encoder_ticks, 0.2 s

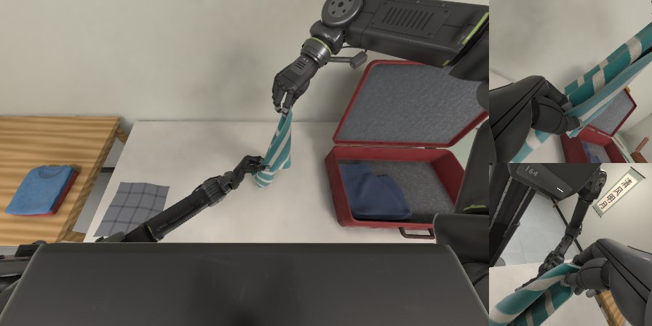R joints 107 40 -107 89 150 -81 -89, 447 -102 1266, -11 13 -98, -63 76 17, 0, tips 14 39 105, 20 46 107, 2 43 106, -11 38 102, -23 40 92. L joints 7 26 -53 103 12 4 99, 405 -75 1065, -1 -100 0, -100 1 0, 0, tips 13 -31 106, 18 -42 106, 6 -45 107, -11 -38 102, -24 -40 92. Torso joints 920. Base. Head 0 60. Camera 121 -1 1574, 50 0 -87, 0 -100 0
3265,2499,831,3064,3759,1131,1037,0,14,39,105,20,46,107,2,43,106,-11,38,102,-23,40,92,2131,2348,1448,3222,2182,2090,3180,0,13,-31,106,18,-42,106,6,-45,107,-11,-38,102,-24,-40,92,920,0,0,2048,2049,2731

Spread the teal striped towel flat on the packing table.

3273,2519,826,3088,3760,1170,1089,0,16,69,89,16,27,98,4,34,101,-10,38,102,-23,40,92,2136,2382,1451,3256,2184,2062,3181,0,16,-63,91,16,-28,99,4,-35,101,-11,-38,102,-24,-40,92,921,0,0,2048,2048,2731
